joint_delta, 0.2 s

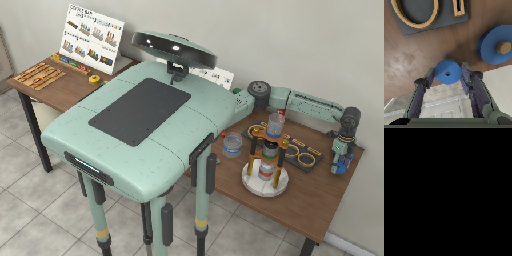R joints 12 95 93 72 -98 -83 28, 641 -482 53, -4 -10 -99, 94 -35 0, 55. Torso joints 607. Base. Camera -654 -571 1253, 63 40 -66, 55 -84 2

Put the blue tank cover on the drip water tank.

R500509490499495488500494 B500500500
